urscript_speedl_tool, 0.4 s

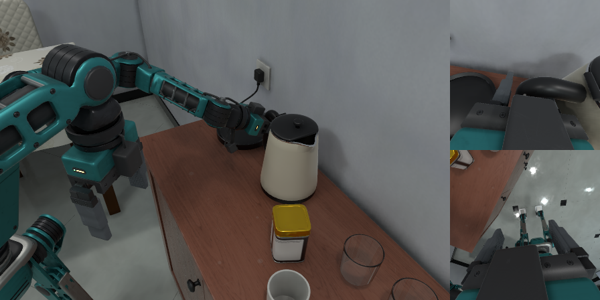R -167 388 360, 0 100 0, -33 0 -94, 94. L 132 591 846, 80 46 39, 44 0 -90, 48. Camera 716, -2 63 78, 100 3 0

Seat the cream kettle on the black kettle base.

speedl(in_tool([0.000, 0.000, 0.000, 0.00, 0.00, 0.00]), a=5) # right
rq_move(0) # right
speedl(in_tool([0.000, 0.000, 0.000, 0.00, 0.00, 0.00]), a=5) # left
rq_move(255) # left
